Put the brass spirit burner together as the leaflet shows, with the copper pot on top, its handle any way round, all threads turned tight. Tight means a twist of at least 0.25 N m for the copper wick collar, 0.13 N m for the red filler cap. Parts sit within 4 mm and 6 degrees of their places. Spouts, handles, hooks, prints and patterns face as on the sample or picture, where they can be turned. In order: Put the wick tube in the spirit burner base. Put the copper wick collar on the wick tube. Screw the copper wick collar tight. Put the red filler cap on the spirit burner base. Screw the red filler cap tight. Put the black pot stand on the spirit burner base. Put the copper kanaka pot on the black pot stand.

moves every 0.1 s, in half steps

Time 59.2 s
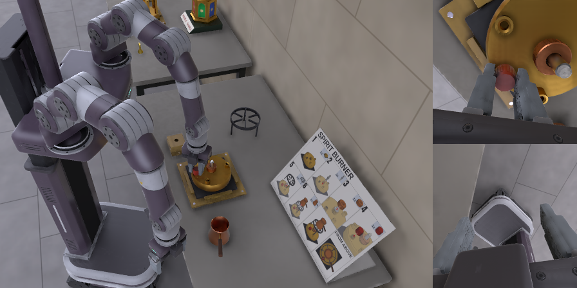C548 R476773378500600500434500425086e458649393 L494785470500600500589500455026e475663486

L498504502500614500500
L497504503500614500500
L497504503500614500500
L497504503500614500500
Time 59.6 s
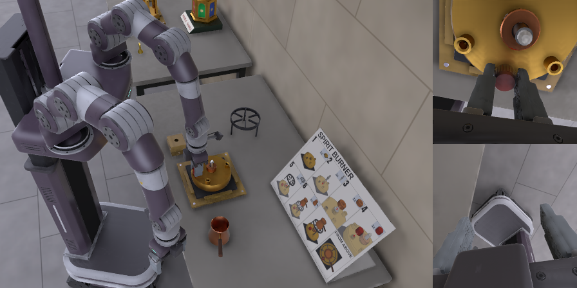C548 R476773378500600500434500425086e458649393 L495785469500600500527500404026e475663486

L497504503500614500500
L497504503500606500500
L497504503500568500500
hold
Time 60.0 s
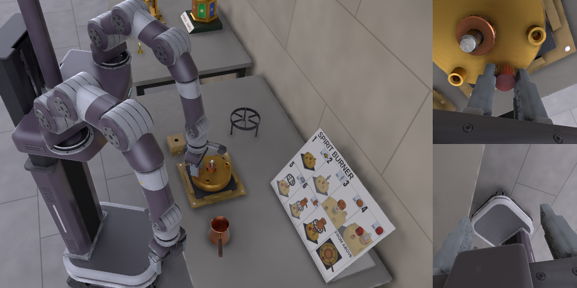C548 R476773378500600500434500425086e458649393 L495785469500600500462500408026e475663486

hold
hold
L498498502
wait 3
L498498502500500500510
